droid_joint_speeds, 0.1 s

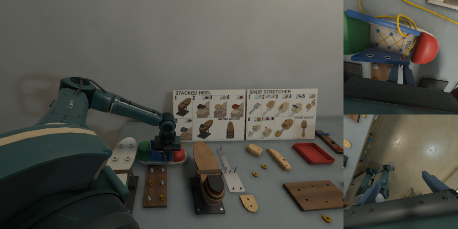R joints 28 128 -10 120 130 -91 18, 268 -398 400, 0 0 -100, 0 -100 0, 110. L joints 92 70 -121 111 80 -63 85, 379 350 63, 0 0 -100, 67 -74 0, 13. Torso joints 440. Base. Head 43 34. Camera 94 60 586, 60 56 -56, 68 -73 0

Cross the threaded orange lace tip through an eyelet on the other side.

[0.00, 0.00, 0.00, 0.00, 0.00, 0.00, 0.00, 0.00, 0.00, 0.00, 0.00, 0.00, 0.00, 0.00, 0.00, 0.98, 0.000, 0.000, 0.000, 0.00, 0.00, 0.00]
